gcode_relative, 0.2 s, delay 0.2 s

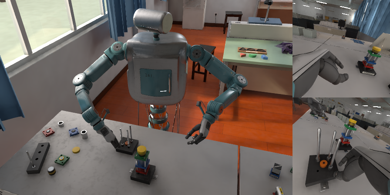R 519 -169 854, -24 29 -93, 77 64 1, 12, tips 15 28 125, 16 65 126, 7 44 74. L 520 215 934, 19 -76 -62, -97 -25 0, 11, tips 15 -28 124, 15 -66 125, 6 -44 74. Base. Camera 1407 166 1770, -82 -15 -55, -16 99 -4

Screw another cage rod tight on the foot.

T1 G91 G1 X-5.2 Y6.2 Z-4.0 A0.0 B0.0 C0.0 S11.6
T2 G91 G1 X0.0 Y0.0 Z0.0 A0.0 B0.0 C0.0 S11.9
